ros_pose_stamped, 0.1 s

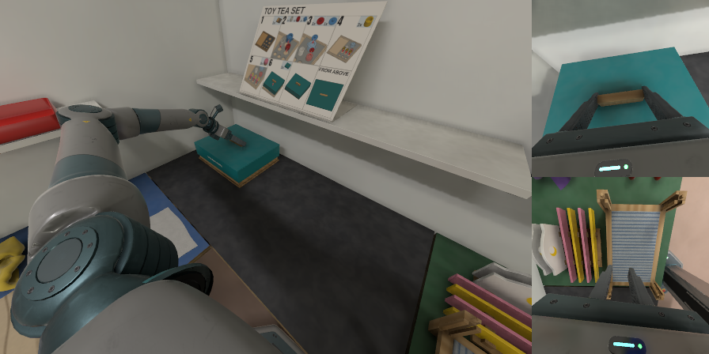R 393 -387 982, 0 3 -100, -98 21 0, 37. L 679 687 889, 71 -5 -70, -8 -100 0, 100. Base. Head 38 42. Camera 120 53 1378, 58 46 -67, 62 -79 0
right_pose: {position: {x: 0.3933, y: -0.3872, z: 0.9820}, orientation: {x: -0.627, y: 0.779, z: 0.009, w: 0.010}}
right_gripper: {position: 0.0366}
left_pose: {position: {x: 0.6787, y: 0.6872, z: 0.8892}, orientation: {x: 0.922, y: -0.036, z: 0.385, w: 0.014}}
left_gripper: {position: 0.0996}
base: {forward: 0.0000, left: 0.0000, turn_left: 0.000}
head: {pan: 0.663, tilt: 0.734}

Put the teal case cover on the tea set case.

right_pose: {position: {x: 0.3931, y: -0.3873, z: 0.9820}, orientation: {x: -0.627, y: 0.779, z: 0.010, w: 0.011}}
left_pose: {position: {x: 0.6789, y: 0.6875, z: 0.8875}, orientation: {x: 0.922, y: -0.036, z: 0.386, w: 0.014}}
left_gripper: {position: 0.0897}
base: {forward: 0.0002, left: 0.0000, turn_left: 0.000}
head: {pan: 0.662, tilt: 0.734}
